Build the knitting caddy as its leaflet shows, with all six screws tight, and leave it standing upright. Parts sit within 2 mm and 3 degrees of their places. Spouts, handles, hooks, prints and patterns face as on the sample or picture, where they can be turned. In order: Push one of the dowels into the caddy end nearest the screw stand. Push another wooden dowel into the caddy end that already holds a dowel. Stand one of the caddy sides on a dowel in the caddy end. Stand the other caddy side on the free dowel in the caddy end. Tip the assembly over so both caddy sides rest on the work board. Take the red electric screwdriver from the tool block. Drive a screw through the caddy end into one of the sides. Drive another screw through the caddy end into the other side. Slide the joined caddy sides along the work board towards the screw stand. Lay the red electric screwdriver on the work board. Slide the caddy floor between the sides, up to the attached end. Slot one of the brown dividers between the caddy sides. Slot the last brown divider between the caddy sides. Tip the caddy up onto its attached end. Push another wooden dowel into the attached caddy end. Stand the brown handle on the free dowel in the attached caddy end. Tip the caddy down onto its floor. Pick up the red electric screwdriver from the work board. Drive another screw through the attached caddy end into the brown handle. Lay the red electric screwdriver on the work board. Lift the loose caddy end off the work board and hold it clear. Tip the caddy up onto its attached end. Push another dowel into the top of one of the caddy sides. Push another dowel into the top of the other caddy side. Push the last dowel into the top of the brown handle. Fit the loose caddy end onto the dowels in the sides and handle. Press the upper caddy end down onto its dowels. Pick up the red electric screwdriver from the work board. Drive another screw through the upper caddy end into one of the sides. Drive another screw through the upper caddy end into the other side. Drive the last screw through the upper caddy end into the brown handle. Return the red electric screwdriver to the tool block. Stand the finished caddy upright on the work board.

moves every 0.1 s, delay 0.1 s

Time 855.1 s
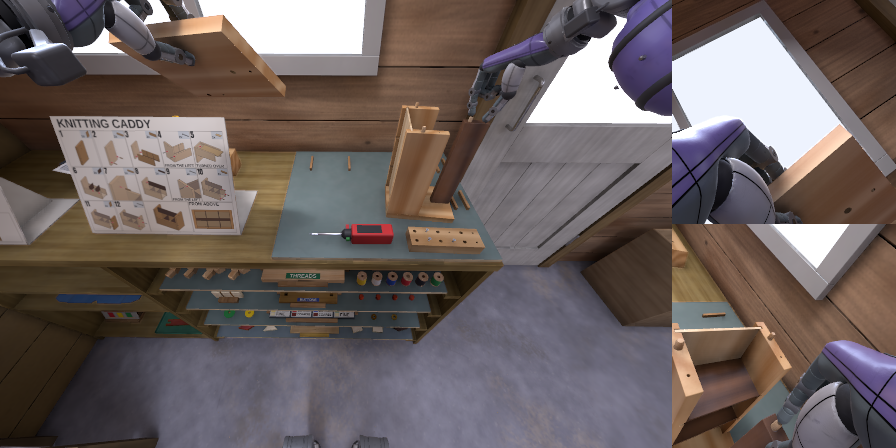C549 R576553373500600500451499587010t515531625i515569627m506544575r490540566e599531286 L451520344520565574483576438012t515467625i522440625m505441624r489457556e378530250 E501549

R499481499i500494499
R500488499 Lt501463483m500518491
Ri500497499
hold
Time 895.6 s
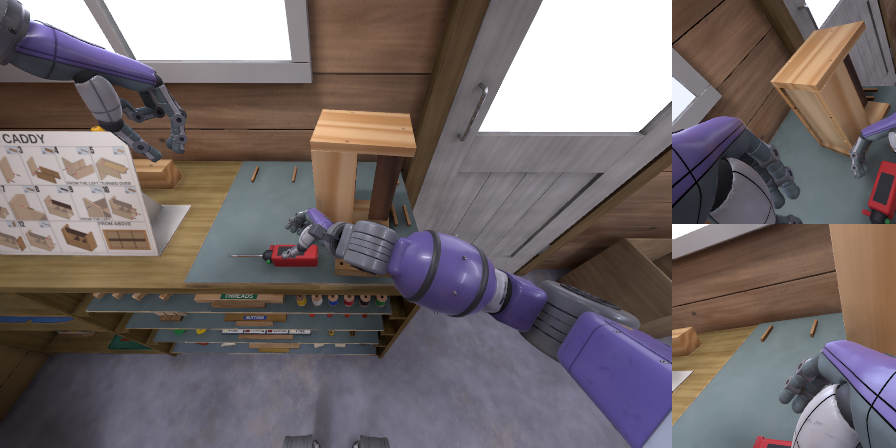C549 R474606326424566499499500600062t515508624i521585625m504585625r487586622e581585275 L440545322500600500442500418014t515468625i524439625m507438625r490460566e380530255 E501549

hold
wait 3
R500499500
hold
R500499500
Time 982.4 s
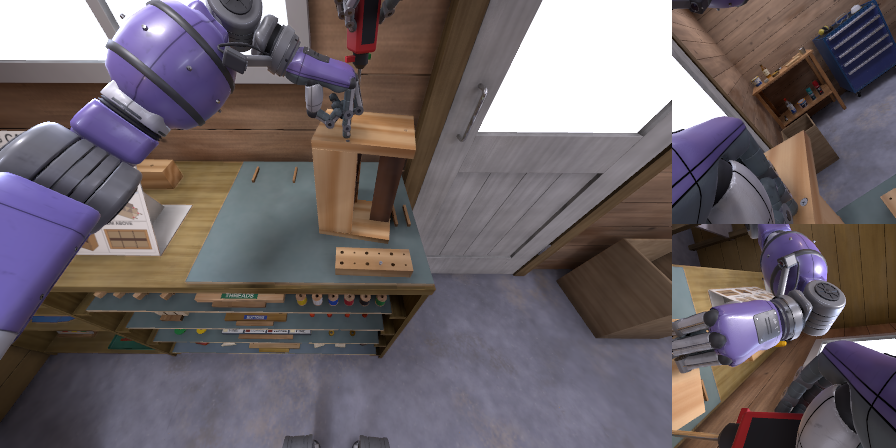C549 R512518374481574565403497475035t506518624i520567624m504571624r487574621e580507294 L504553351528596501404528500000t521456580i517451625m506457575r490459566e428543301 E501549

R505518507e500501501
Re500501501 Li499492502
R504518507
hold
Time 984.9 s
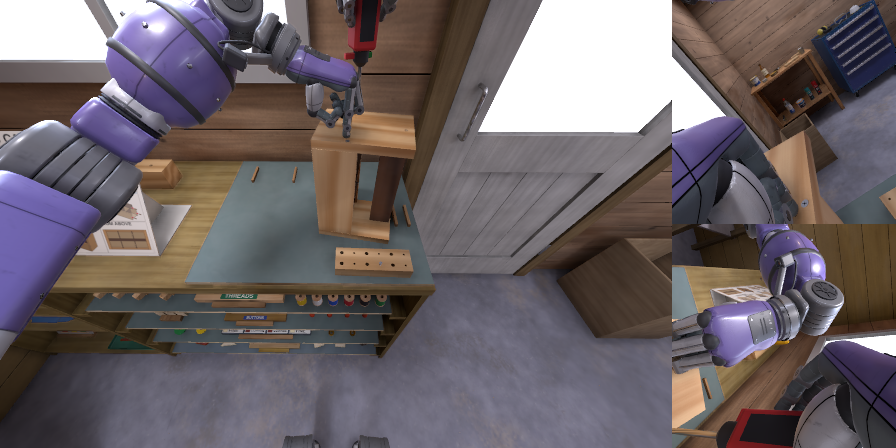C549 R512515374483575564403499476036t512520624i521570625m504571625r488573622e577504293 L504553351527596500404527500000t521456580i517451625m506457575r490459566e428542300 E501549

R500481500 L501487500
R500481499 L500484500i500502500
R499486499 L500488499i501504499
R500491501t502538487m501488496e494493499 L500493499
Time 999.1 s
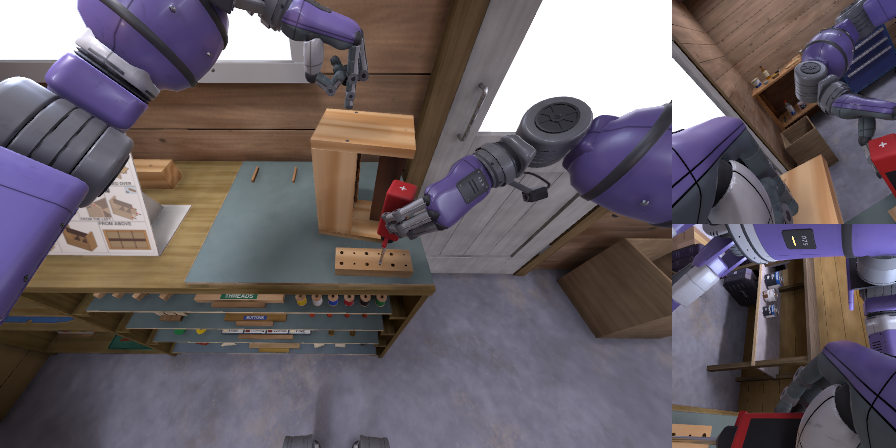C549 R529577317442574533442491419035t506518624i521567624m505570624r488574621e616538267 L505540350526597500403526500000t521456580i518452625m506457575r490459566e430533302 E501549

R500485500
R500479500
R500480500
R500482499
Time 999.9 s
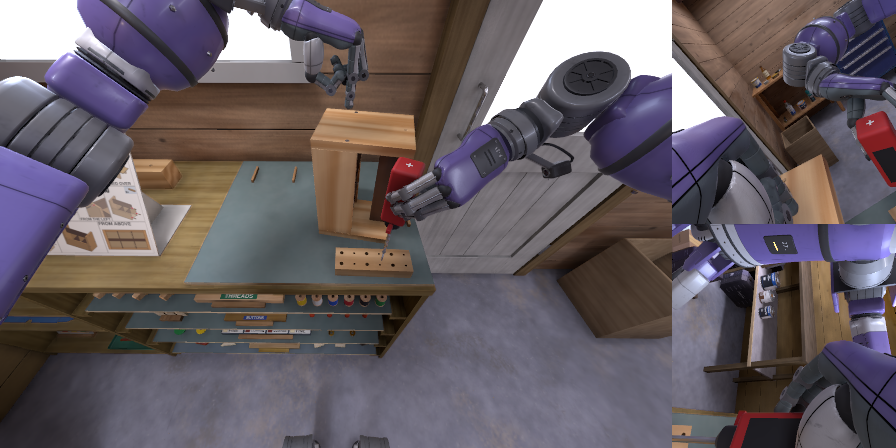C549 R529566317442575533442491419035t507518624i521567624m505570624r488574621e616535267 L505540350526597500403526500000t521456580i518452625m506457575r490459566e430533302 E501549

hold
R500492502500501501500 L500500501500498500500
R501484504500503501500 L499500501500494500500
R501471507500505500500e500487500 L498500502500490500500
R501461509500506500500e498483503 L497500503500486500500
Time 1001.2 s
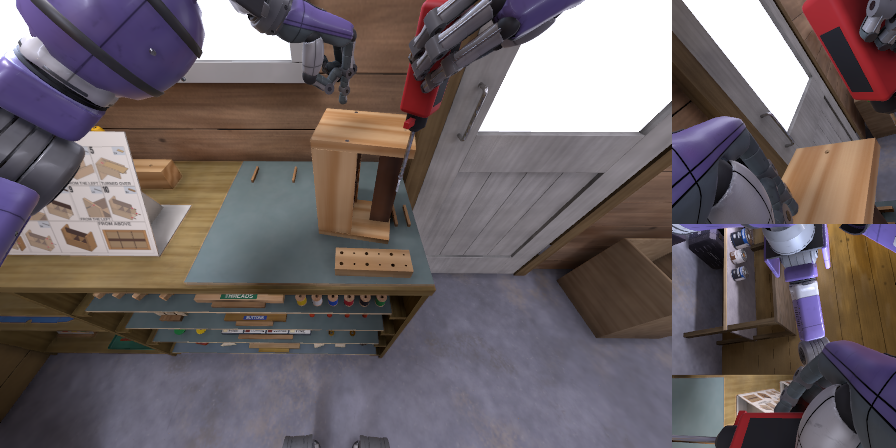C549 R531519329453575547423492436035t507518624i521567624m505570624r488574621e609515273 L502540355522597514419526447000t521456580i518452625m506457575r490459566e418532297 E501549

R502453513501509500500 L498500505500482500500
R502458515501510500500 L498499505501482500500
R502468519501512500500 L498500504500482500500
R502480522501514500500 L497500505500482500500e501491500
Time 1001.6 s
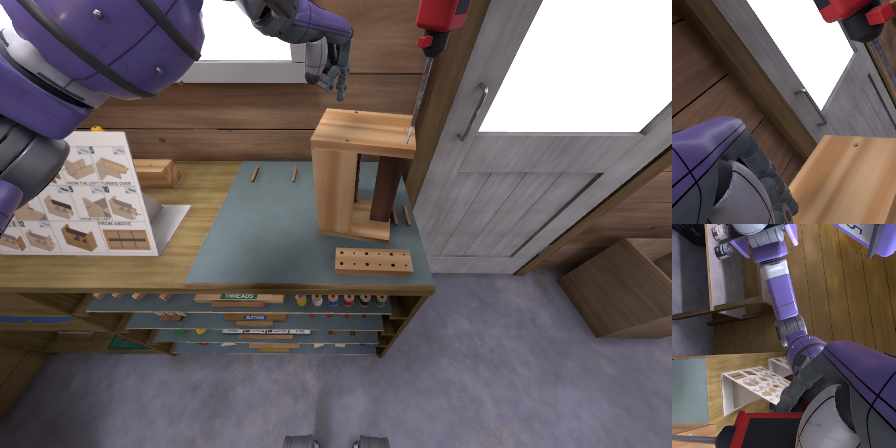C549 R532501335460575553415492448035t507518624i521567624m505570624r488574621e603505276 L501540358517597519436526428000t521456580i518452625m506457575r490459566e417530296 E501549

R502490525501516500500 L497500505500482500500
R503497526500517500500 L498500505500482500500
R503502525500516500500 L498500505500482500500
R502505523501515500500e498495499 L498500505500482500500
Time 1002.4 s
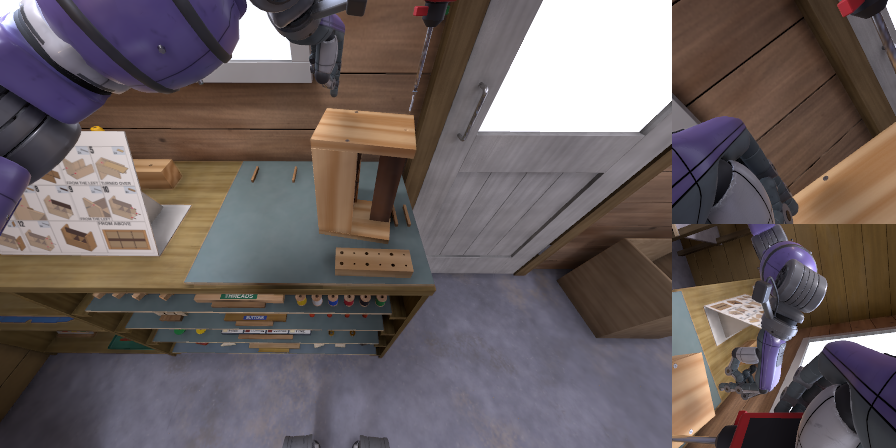C549 R534502353483574565402493482035t507518624i521567624m505570624r488574621e601503276 L498540362505597525482526405000t521456580i518452625m506457575r490459566e425525300 E501549

R500505499 L498511504500487500500
L498518503500491500500e505503502
L499520501500495500500
L500516500
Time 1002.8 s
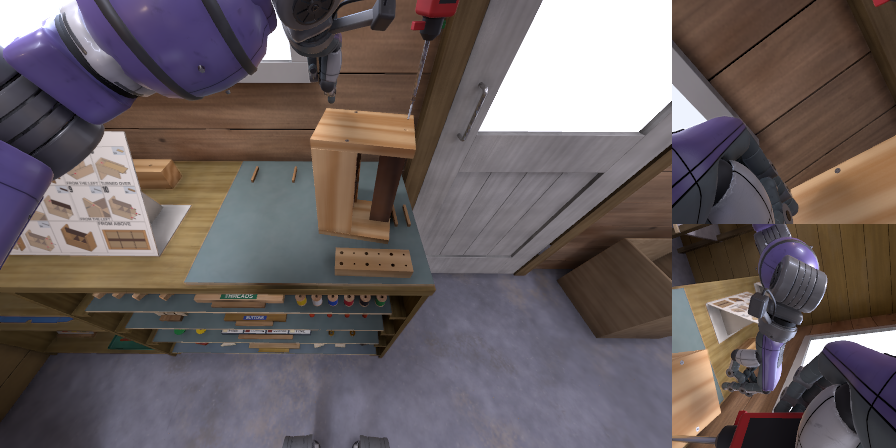C549 R534504353483574565402493482035t507518624i521567624m505570624r488574621e602504276 L497545364501597526499526403000t521456580i518452625m506457575r490459566e428526300 E501549

L500510500500499501500
hold
L501500499500500500500
hold
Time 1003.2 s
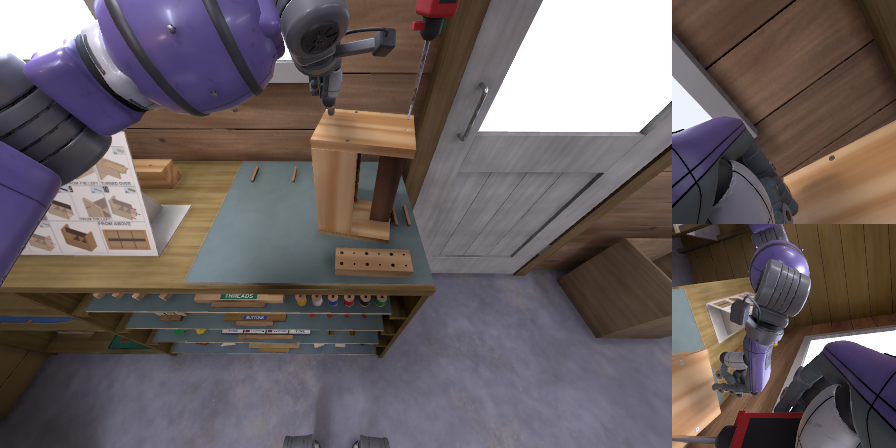C549 R534504353483574565402493482035t507518624i521567624m505570624r488574621e602504276 L497549364500597526500526403000t521456580i518452625m506457575r490459566e428527301 E501549

R499500500 L500500500
R499503500 L500502500
R500507500 L500505500
R501508500500500499500 L500507500
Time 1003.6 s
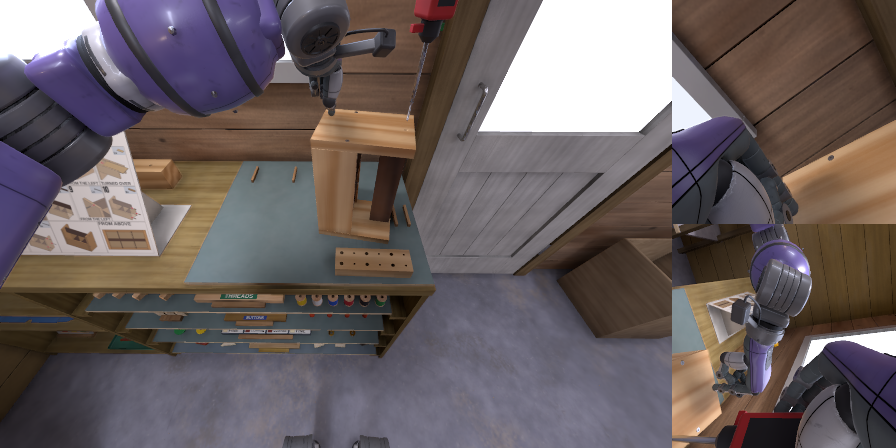C549 R534505353483574565402493482035t507518624i521567624m505570624r488574621e602504276 L497550364500597526500526403000t521456580i518452625m506457575r490459566e428528301 E501549

R500507500 L500509500
R499504499 L500510500
L500510500
L500509499
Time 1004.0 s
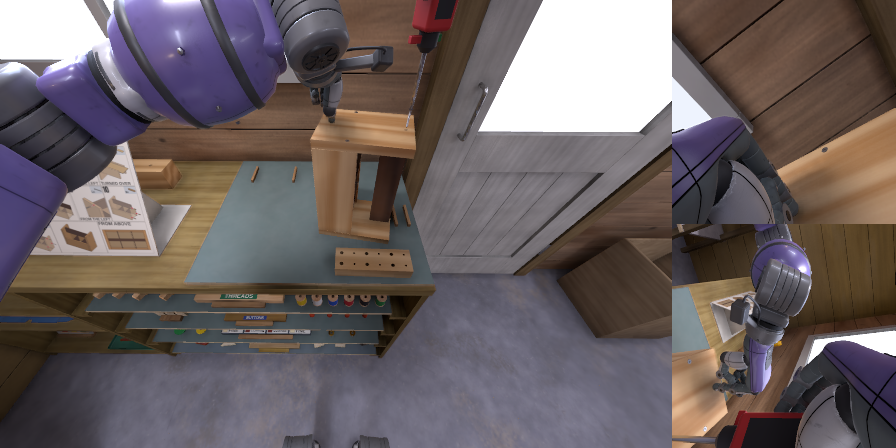C549 R534507353483574565402493482035t507518624i521567624m505570624r488574621e603505276 L497553364500596527500527404000t521456580i517452625m506457575r490459566e428530301 E501549

L500512500
L500514501
L500515501
Li500501500
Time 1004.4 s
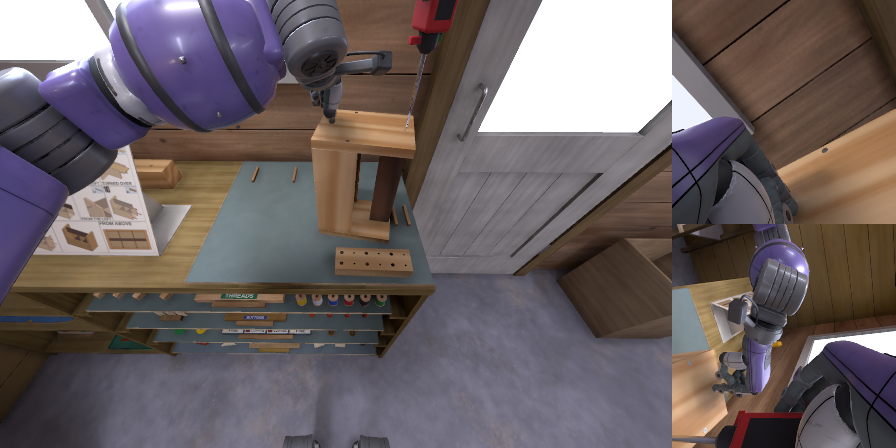C549 R534507353483574565402493482035t507518624i521567624m505570624r488574621e603505277 L497553364501596528500528404000t521456580i517452625m506457575r490459566e427531301 E501549

R501500502
hold
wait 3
R500500503 Li500499500
hold
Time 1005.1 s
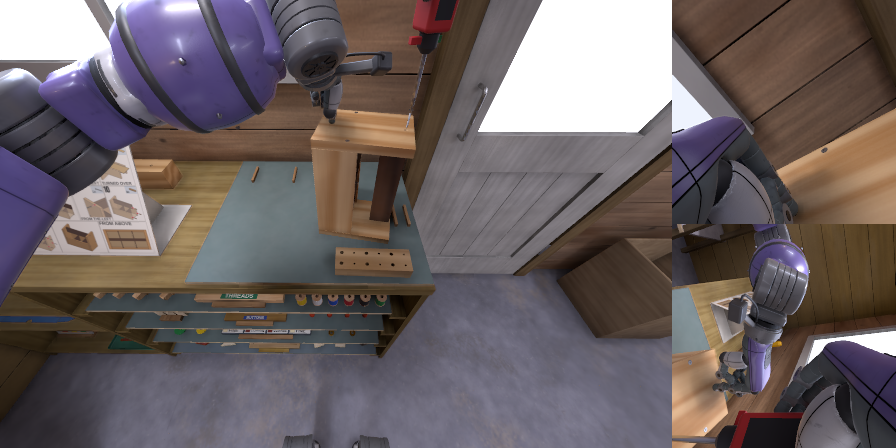C549 R534508353483574565402493482035t507518624i521567624m505570624r488574621e603506277 L497553364501596528500528404000t521456580i517452624m506457575r490459566e427531301 E501549

hold
Li499500500
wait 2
R500501502 Li499498501
R500502502
R501503502
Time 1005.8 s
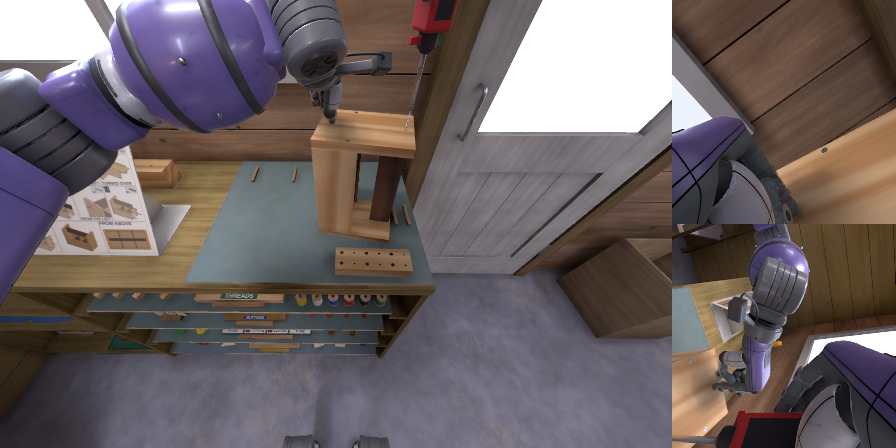C549 R534508354483574565402493482035t507518624i521567624m505570624r488574621e603506277 L497553364501596528500528404000t521456580i517452625m506457575r490459566e427531301 E501549

R501503502 Li499500500
R500503502
R500503502
R500502502
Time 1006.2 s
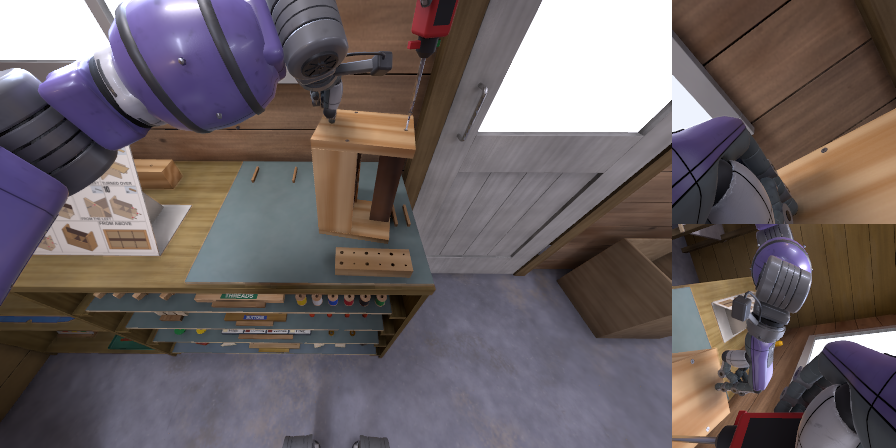C549 R534509354483574565402493482035t507518624i521567624m505570624r488574621e603506277 L497553364501596528500528404000t521456580i517451625m506457575r490459566e427531301 E501549

R500501502 Li500501500
R500501502
hold
hold
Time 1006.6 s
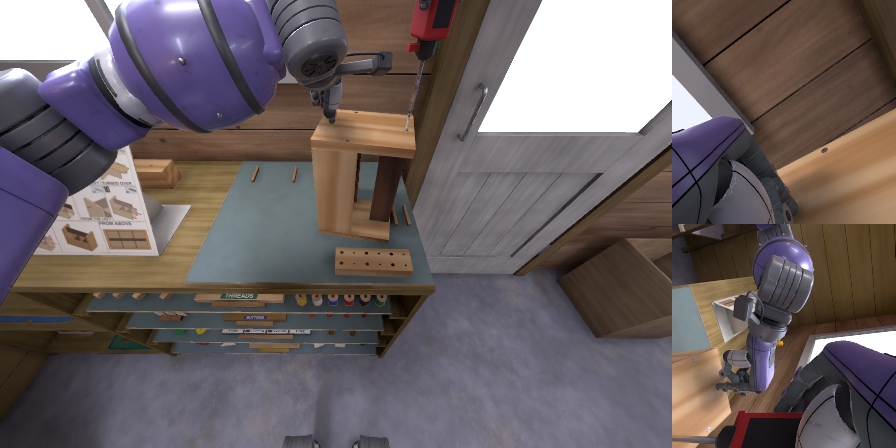C549 R534510354483574565402493482035t507518624i521567624m505570624r488574621e603507277 L497553364501596528500528404000t521456580i517452625m506457575r490459566e427531301 E501549

hold
R500501501
R500502502
R501504502
R501506502
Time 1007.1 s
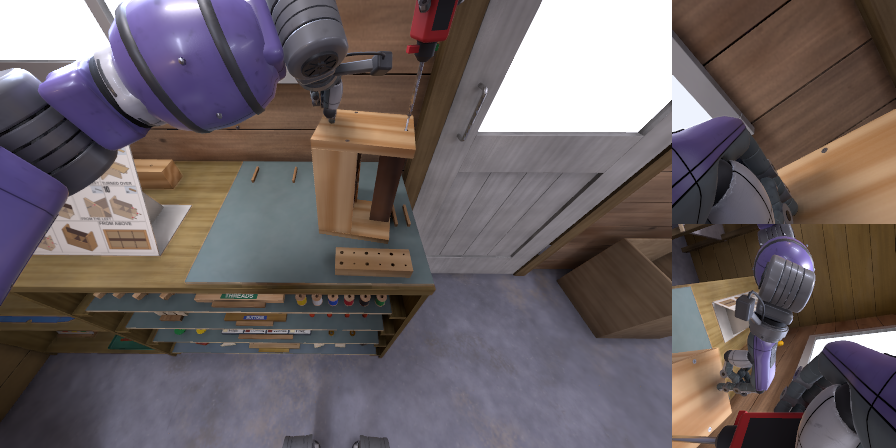C549 R534511354483574565402493482035t507518624i521567624m505570624r488574621e603507277 L497553364501596528500528404000t521456580i517452625m506457575r490459566e427531301 E501549

R500507501
R500507502e502500498
R500505502 Li500501499
R500503502 Li500502499
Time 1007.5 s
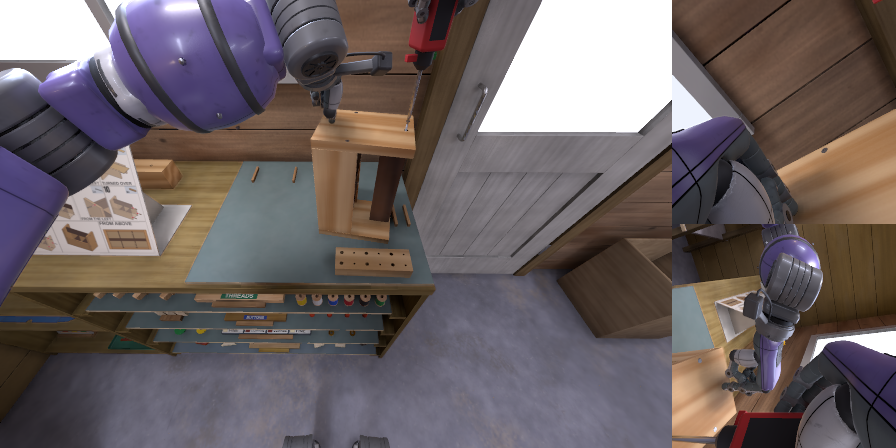C549 R534513354483574565402493482035t507518624i521567624m505570624r488574621e604508276 L497553364501596528500528404000t521456580i517452625m506457575r490459566e427531301 E501549

Li500503499
Li499499501
Li500501500
Li500502499
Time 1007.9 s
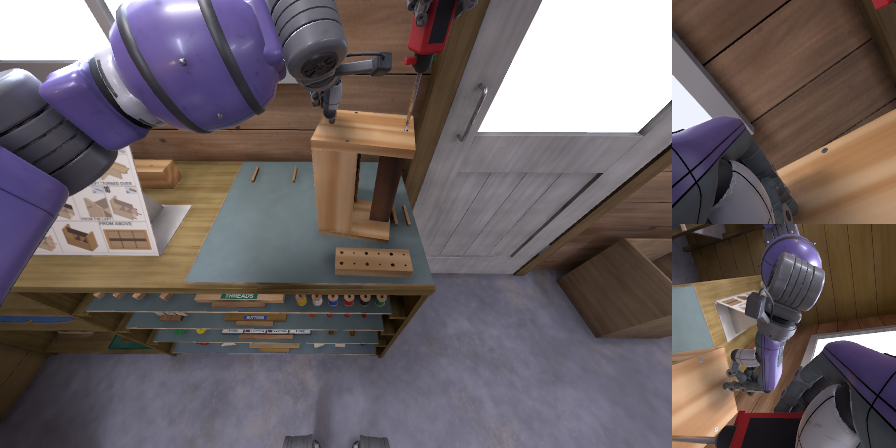C549 R534514354483574565402493482035t507518624i521567624m505570624r488574621e604508276 L497553364501596528500528404000t521456580i517452625m506457575r490459566e427531301 E501549

hold
hold
R501501502
R501502501 Li500501500
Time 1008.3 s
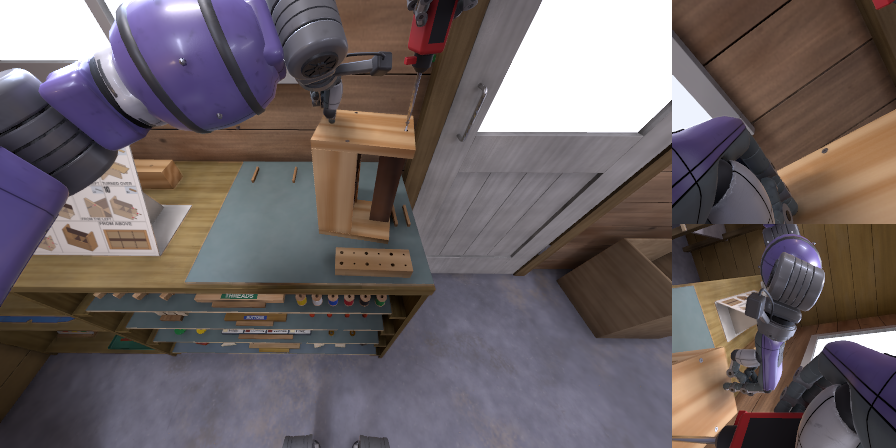C549 R534514354483574565402493482035t507518624i521567624m505570624r488574621e604508276 L497553364501596528500528404000t521456580i517452625m506457575r490459566e427531301 E501549

R501503501
R501504502
R501504503 Li500503499
R501505503
R502506503
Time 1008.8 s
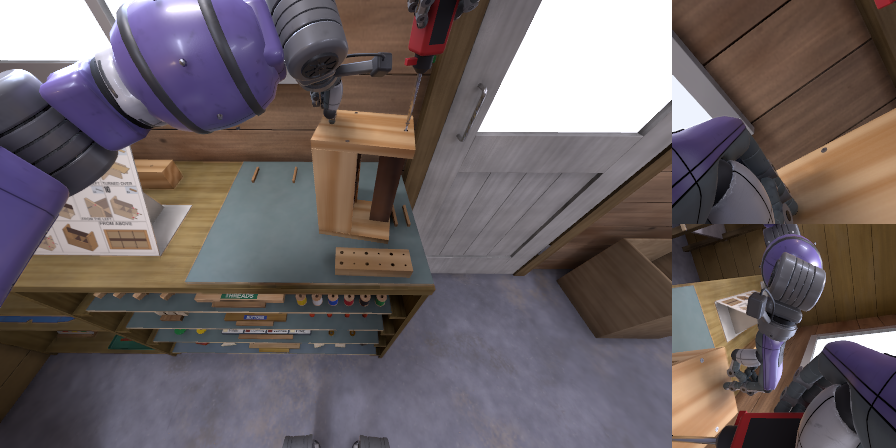C549 R534514354483574565402493482035t506518624i521567624m505570624r488574621e605509276 L497553364501596528500528404000t521456580i517452625m506457575r490459566e427531301 E501549

R502506503
R501507503
hold
hold
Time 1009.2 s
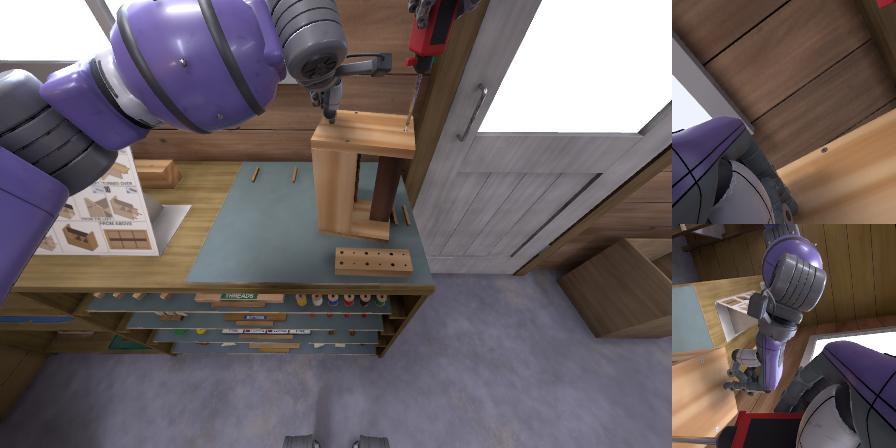C549 R535514353482574565402493482035t505518624i520567624m505571624r488574621e605509276 L497553364501596528500528404000t521456580i517452625m506457575r490459566e427531301 E501549

hold
hold
R502507504
hold
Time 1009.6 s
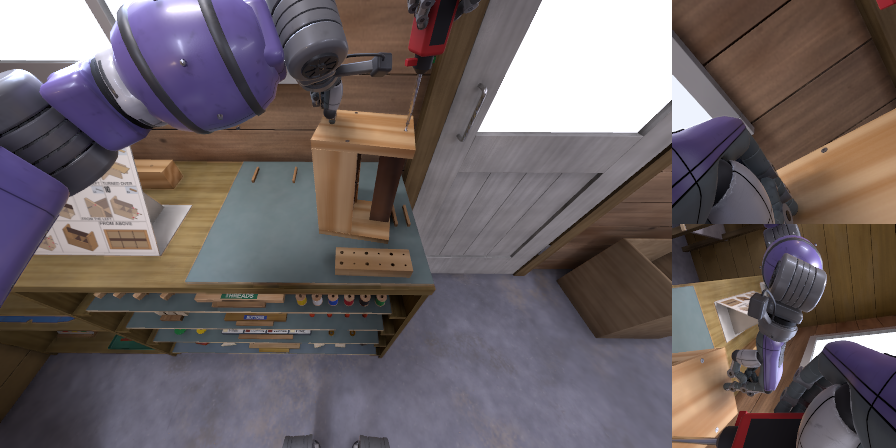C549 R535514353482574565402493482035t505518624i520567624m505571624r488574621e605509276 L497553364501596528500528404000t521456580i517452625m506457575r490459566e427531301 E501549

hold
R501507504
Li501504499
hold
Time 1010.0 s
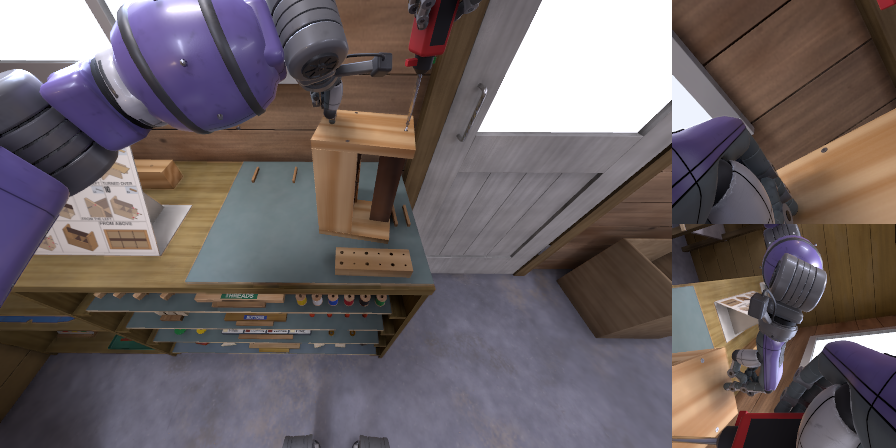C549 R535515354482574565402493481035t505518624i520567624m505571624r488574621e605509276 L497553364501596528500528404000t521456580i517452625m506457575r490459566e427531301 E501549

hold
hold
Rt509538488i500481493
hold
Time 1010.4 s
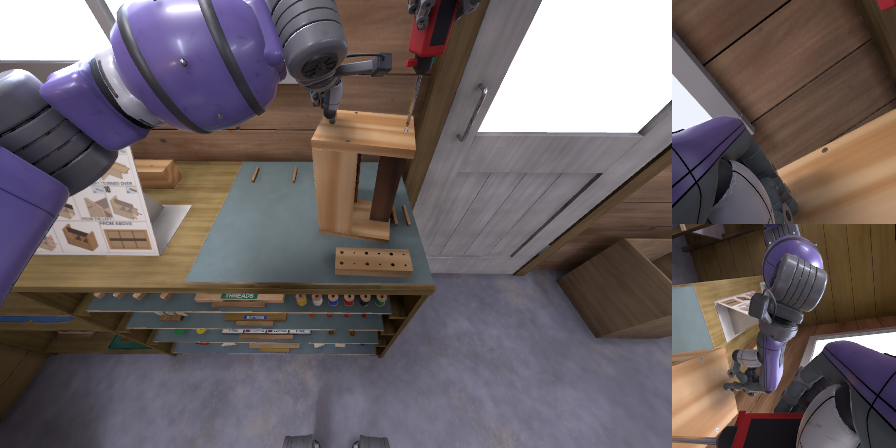C549 R535515354482574565402493481035t505518624i520567624m505571624r488574621e605509276 L497553364501596528500528404000t521456580i517452625m506457575r490459566e427531301 E501549

hold
Li500504498
hold
L499515501
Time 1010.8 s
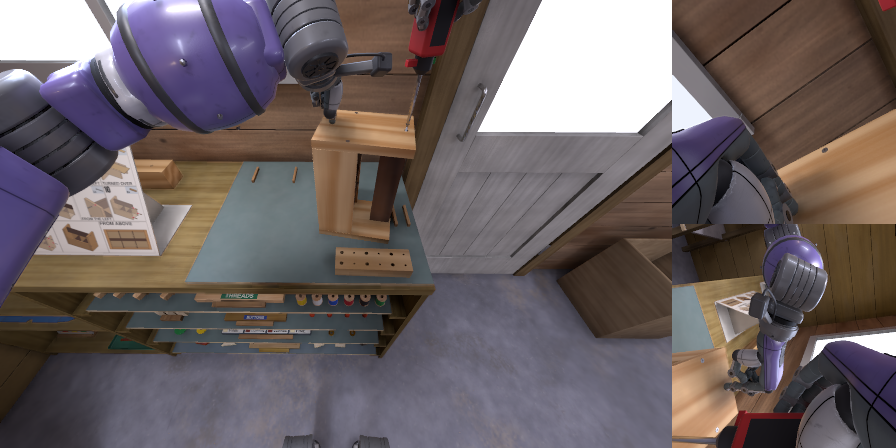C549 R535515354482574565402493481035t506518624i521567624m505570624r488574621e605509276 L497553364501596528500528404000t521456580i517452625m506457575r490459566e427531301 E501549

Li501505498
Li501506498
hold
Li501507498
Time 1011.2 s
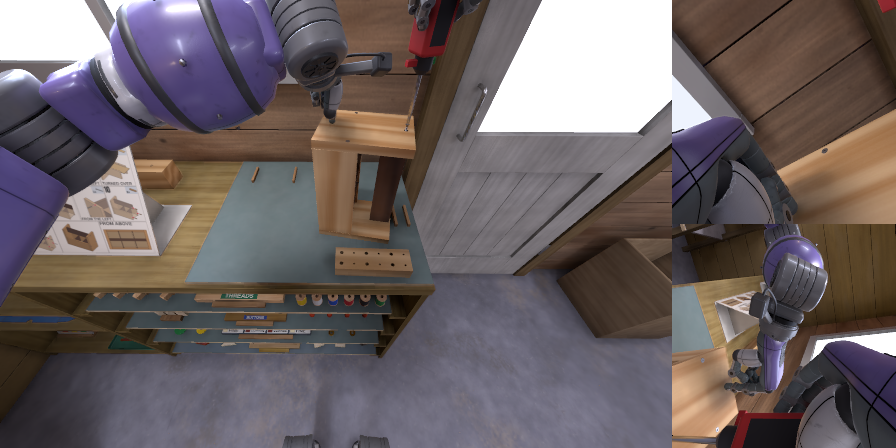C549 R535515354482574565402493481035t506518624i521567624m505570624r488574621e605509276 L497553364501596528500528404000t521456580i517451625m506457575r490459566e427531301 E501549

hold
Li501505498
hold
Li500503499
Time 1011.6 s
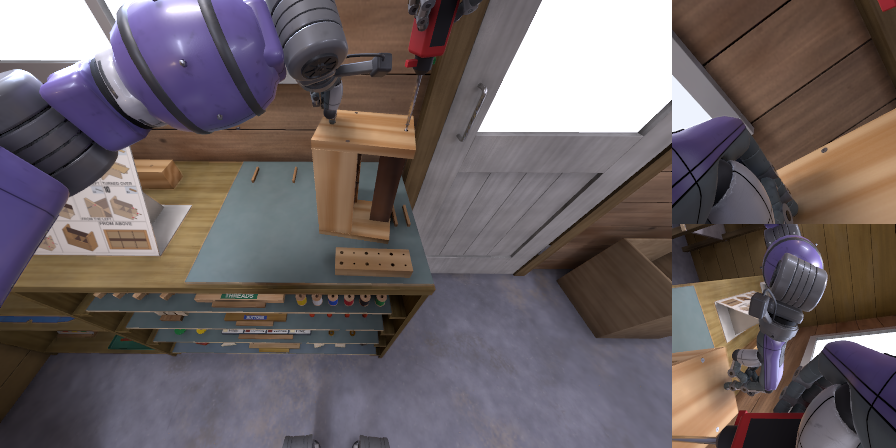C549 R535515354482574565402493481035t506518624i521567624m505570624r488574621e605509276 L497553364501596528500528404000t521456580i517453624m506457575r490459566e427531301 E501549

Li500503499
hold
Rt510539488i499482494 Li500503499
Li500503499
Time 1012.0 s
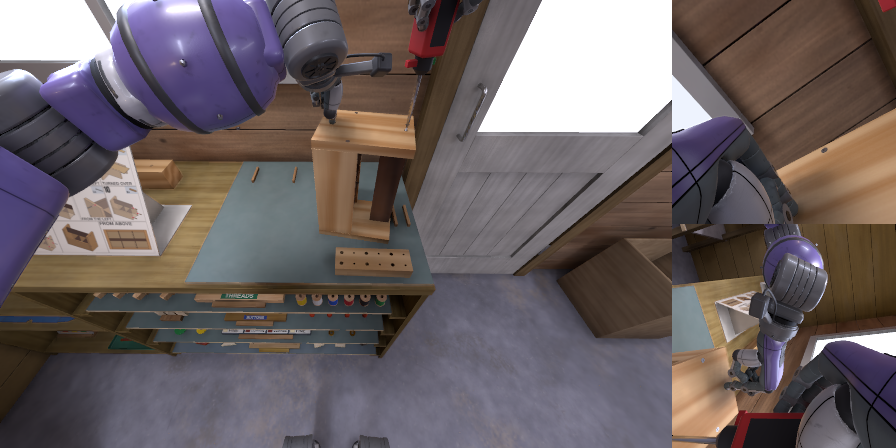C549 R535515354482574565402493481035t506518624i521567624m505570624r488574621e605509276 L497553364501596528500528404000t521456580i517452624m506457575r490459566e427531301 E501549

hold
hold
hold
hold
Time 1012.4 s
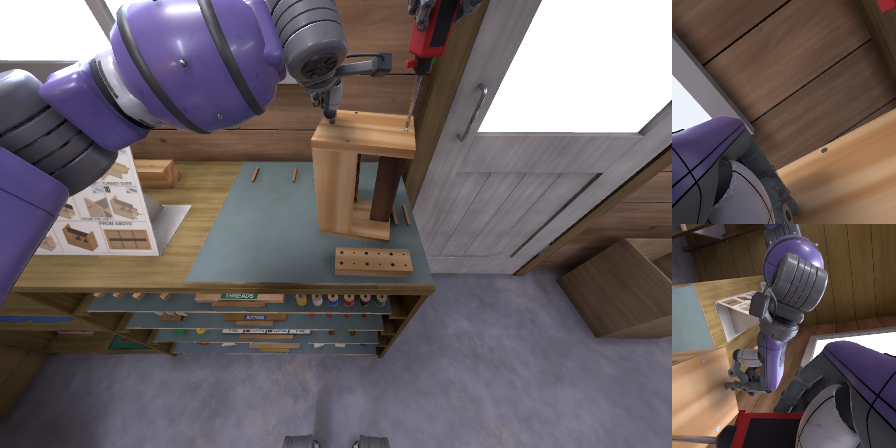C549 R535515354482574565402493481035t507518624i521567624m505570624r488574621e605509276 L497553364501596528500528404000t521456580i517452625m506457575r490459566e427531301 E501549

hold
hold
hold
hold
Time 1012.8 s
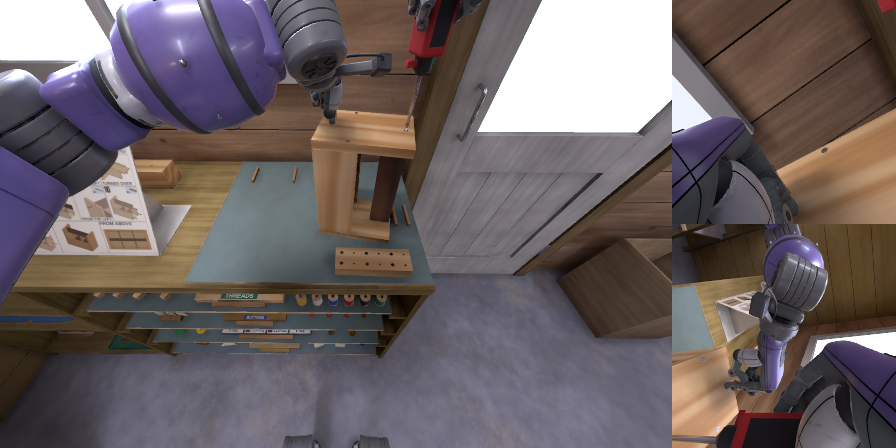C549 R535515354482574565402493481035t507518624i521567624m505570624r488574621e605509276 L497553364501596528500528404000t521456580i517452624m506457575r490459566e427531301 E501549

hold
R501505504 Li500503499
hold
hold
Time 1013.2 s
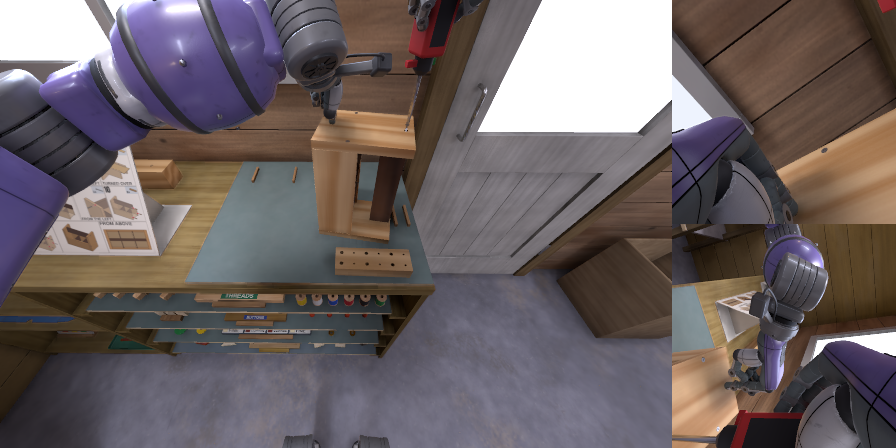C549 R535515354482574565402493481035t507518624i521567624m505570624r488574621e605509276 L497553364501596528500528404000t521456580i517452624m506457575r490459566e427531301 E501549

R501506504
hold
hold
hold
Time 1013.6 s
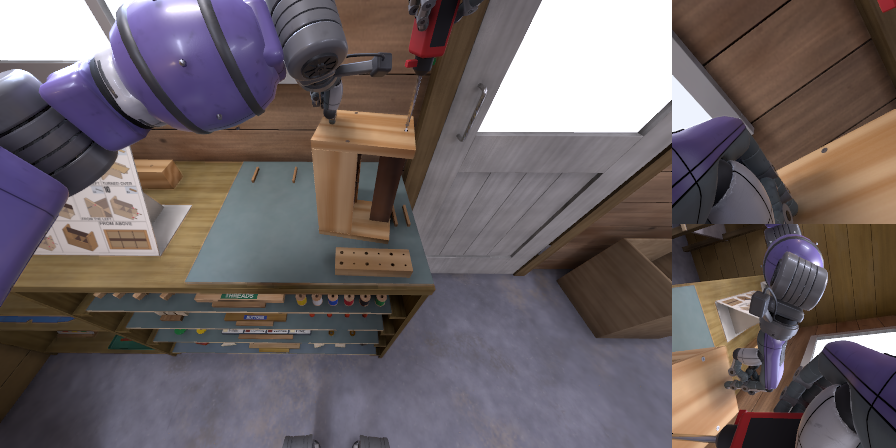C549 R535515354482574565402493481035t507518624i521567624m505570624r488574621e605509276 L497553364501596528500528404000t521456580i517452624m506457575r490459566e427531301 E501549

hold
hold
R500507504 Li500502499
hold
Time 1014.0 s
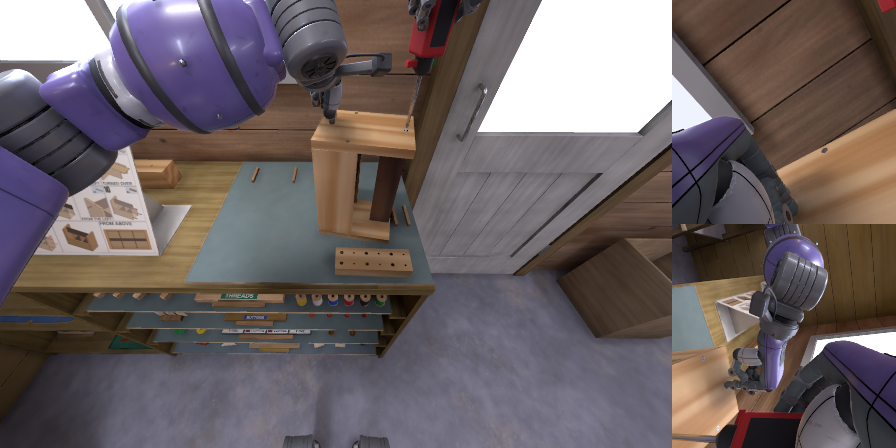C549 R535515354482574565402493481035t507518624i521567624m505570624r488574621e605509276 L497553364501596528500528404000t521456580i517452624m506457575r490459566e427531301 E501549

hold
Li500501500
R501507503
hold
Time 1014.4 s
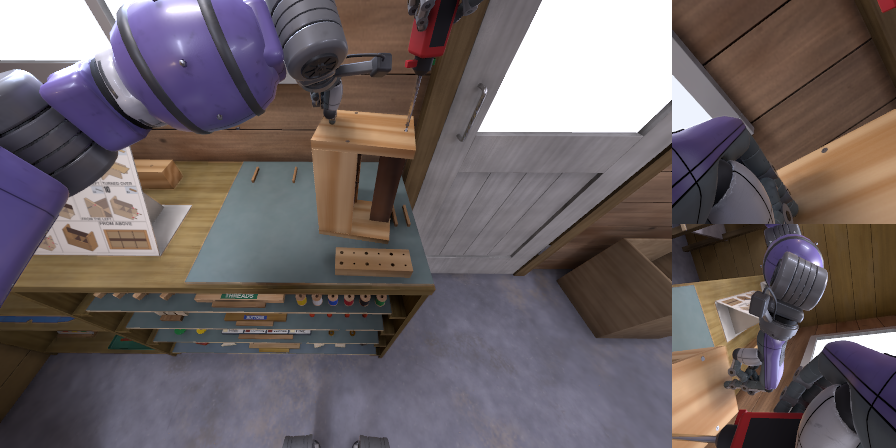C549 R535515354482574565402493481035t507518624i521567624m505570624r488574621e605509276 L497553364501596528500528404000t521456580i517453624m506457575r490459566e427531301 E501549

Li500501499
Li500502499
Li500501499
Li500501499
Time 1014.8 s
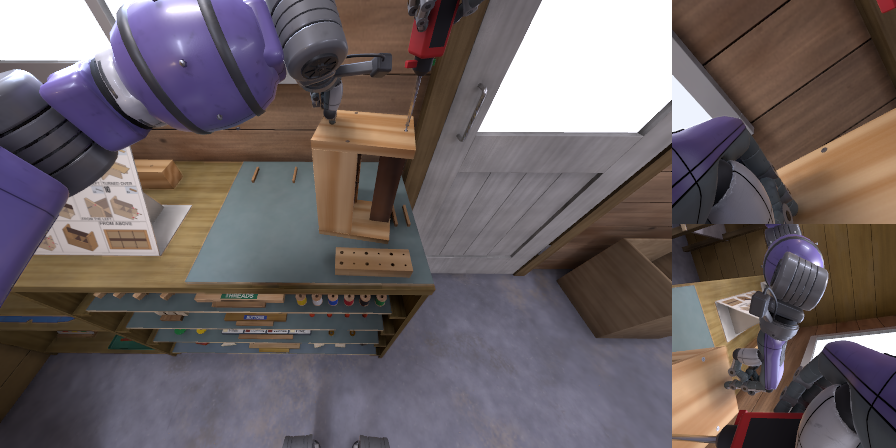C549 R535515354482574565402493481035t507518624i521567624m505570624r488574621e605509276 L497553364501596528500528404000t521456580i517453624m506457575r490459566e427531301 E501549

hold
Li500500499
hold
Li499499500
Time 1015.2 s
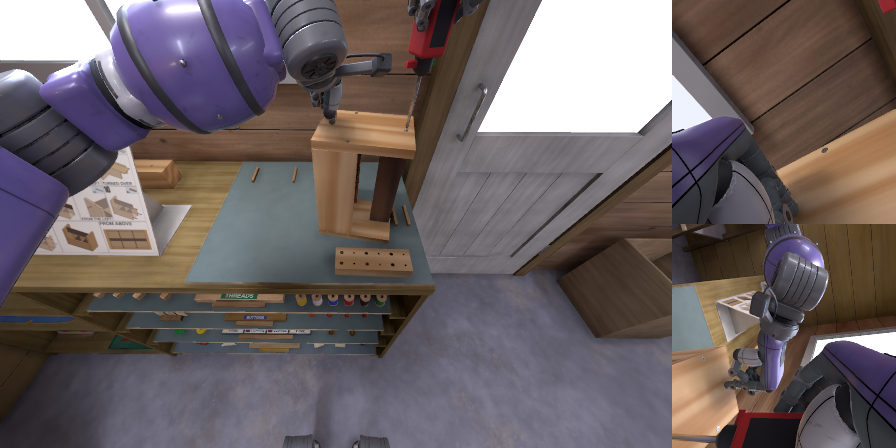C549 R535515354482574565402493481035t507518624i521567624m505570624r488574621e605509276 L497553364501596528500528404000t521456580i517453624m506457575r490459566e427531301 E501549

Li499498500
hold
Li499497500
Li499497500
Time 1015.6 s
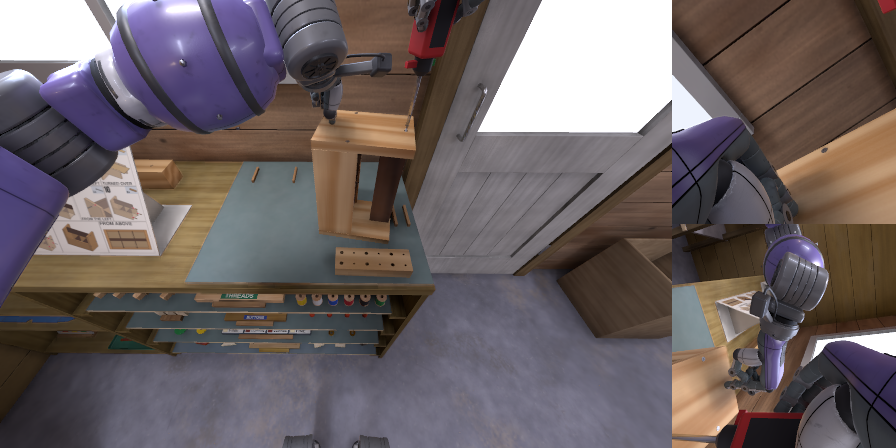C549 R535515354482574565402493481035t507518624i521567624m505570624r488574621e605509276 L497553364501596528500528404000t521456580i517453624m506457575r490459566e427531301 E501549

Li499496501
hold
Li499495501
Li499494501
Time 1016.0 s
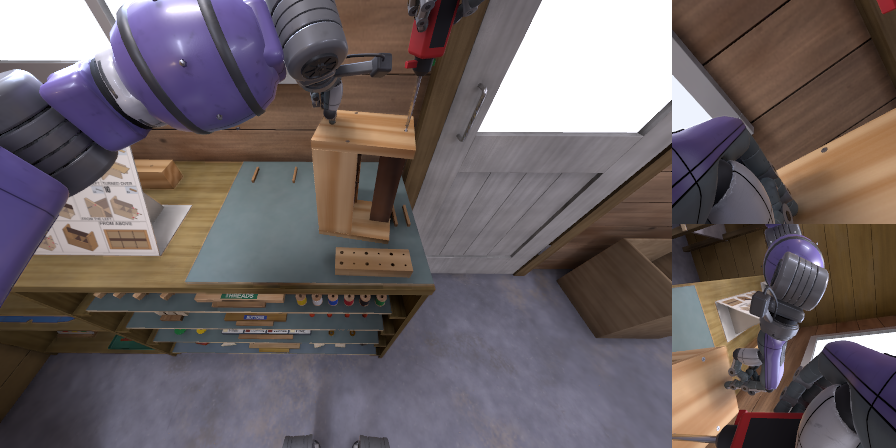C549 R535515354482574565402493481035t507518624i521567624m505570624r488574621e605509276 L497553364501596528500528404000t521456580i517452624m506457575r490459566e427531301 E501549

hold
Li498493501
hold
Li498493501
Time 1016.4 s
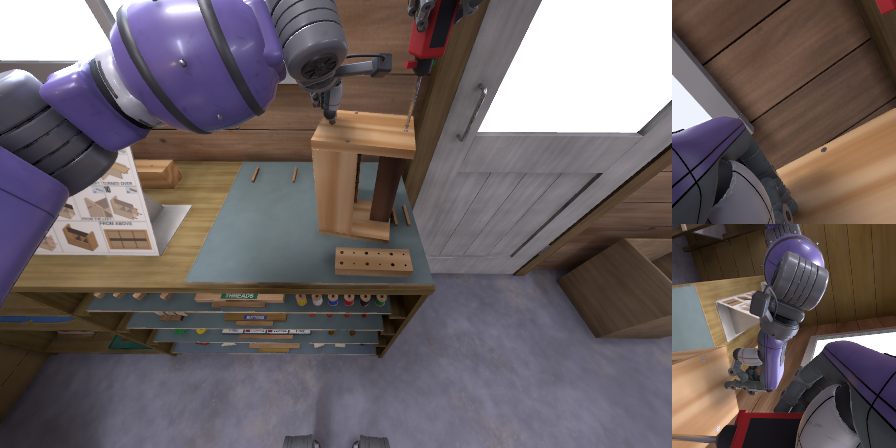C549 R535515354482574565402493481035t507518624i521567624m505570624r488574621e605510276 L497553364501596528500528404000t521456580i517452625m506457575r490459566e427531301 E501549

Li498492501
hold
Li498492502
Li498491502
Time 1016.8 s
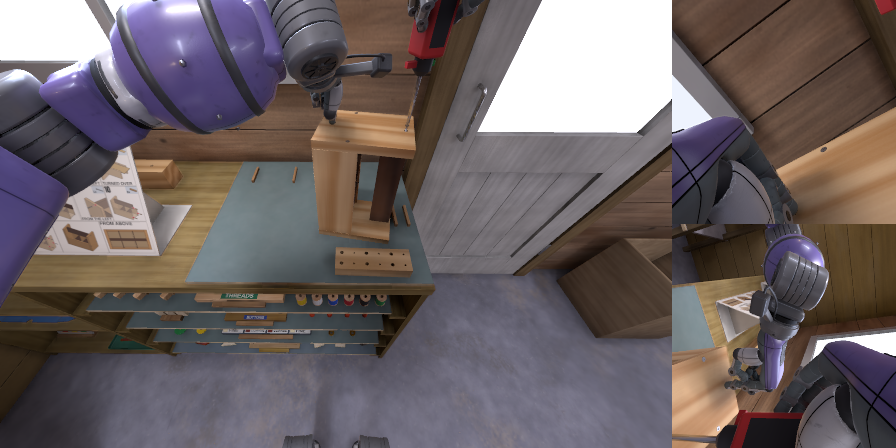C549 R535515354482574565402493481035t507518624i521567624m505570624r488574621e605510276 L497553364501596528500528404000t521456580i517451625m506457575r490459566e427531301 E501549

hold
hold
hold
Li498491502
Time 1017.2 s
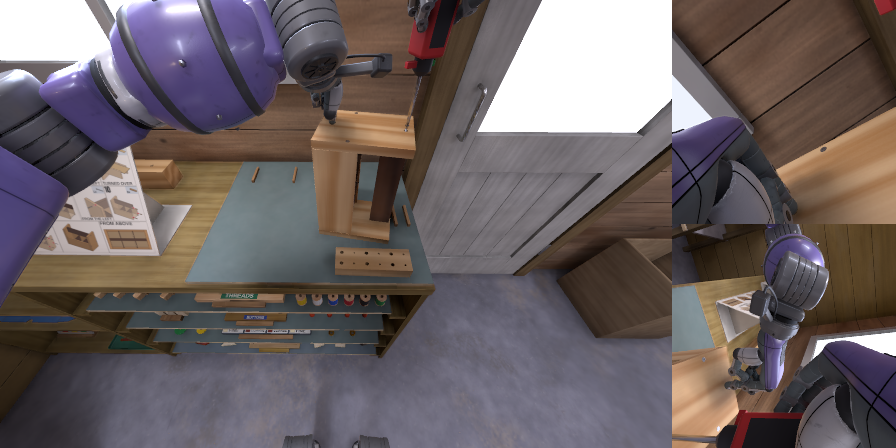C549 R535515354482574565402493481035t507518624i521567624m505570624r488574621e605510276 L497553364501596528500528404000t521456580i517451625m506457575r490459566e427531301 E501549

hold
Li498490502
hold
hold
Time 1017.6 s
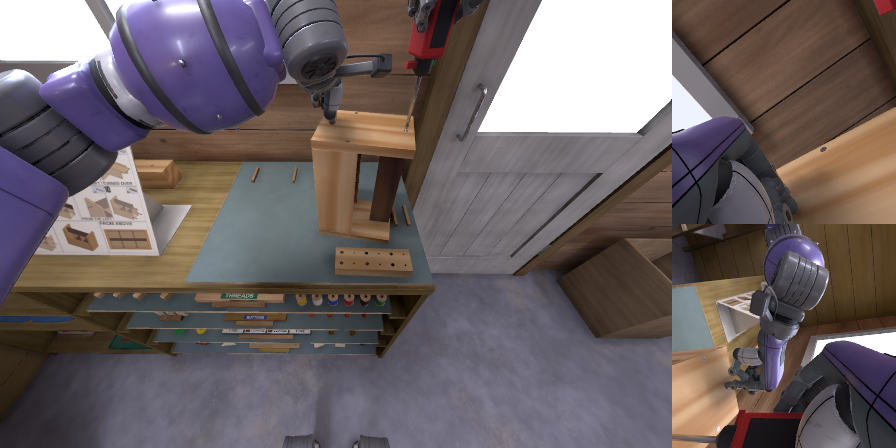C549 R535515354482574565402493481035t507518624i521567624m505570624r488574621e605510276 L497553364501596528500528404000t521456580i517451625m506457575r490459566e427531301 E501549

hold
R501507505 Li498490502
R501508505
R502509505 Li498489502
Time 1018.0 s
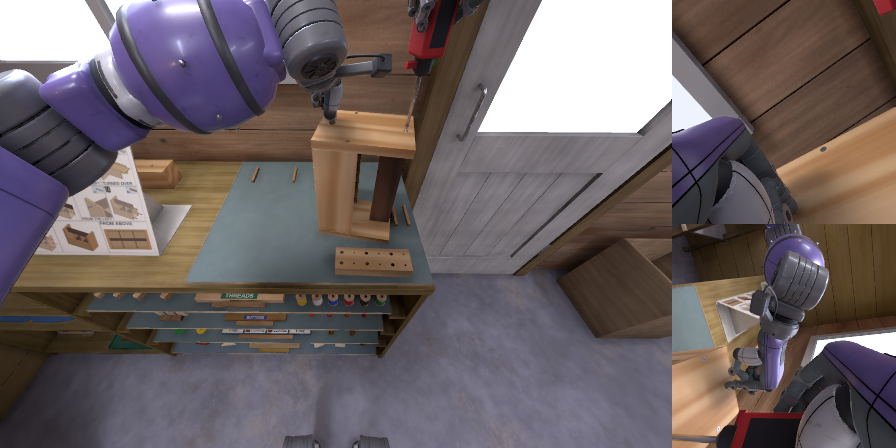C549 R535515354482574565402493481035t507518624i521567624m505570624r488574621e605510276 L497553364501596528500528404000t521456580i517450625m506457575r490459566e427531301 E501549

R502510505
R502511505
R502512505
hold
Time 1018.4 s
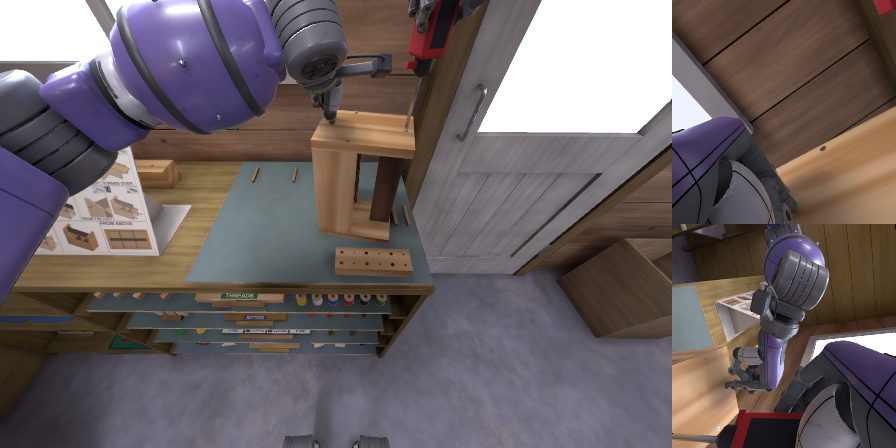C549 R535515354482573566402493481035t506518624i521567624m505570624r488574621e606510276 L497553364501596528500528404000t521456580i517449625m506457575r490459566e427531302 E501549

Li498491501
R501512506 Li498492501
hold
R501512505
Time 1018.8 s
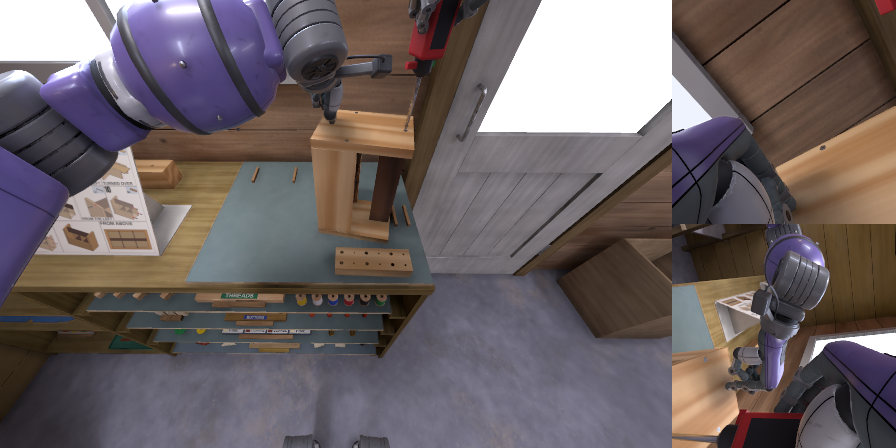C549 R535516354482573566402492481035t506518624i521567624m505570624r488574621e606510276 L497553364501596528500528404000t521456580i516447626m506457575r490459566e427531302 E501549

Li499494501
Li499495500
R501512506 Li499496500
hold
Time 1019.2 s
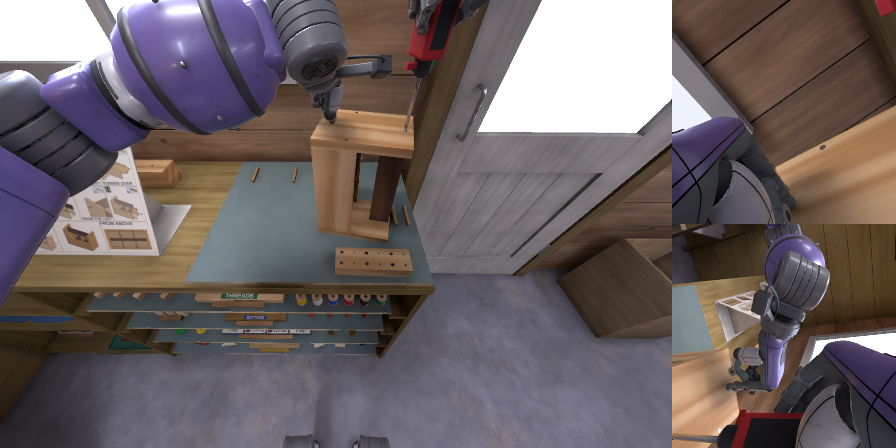C549 R535516354482573566402492481035t506518624i521567624m505570624r488574621e606510276 L497553364501596528500528404000t521456580i516446626m506457575r490459566e427531302 E501549

R501512505 Li499497500
R501512505
Li499498500
R501513505 Li499499500
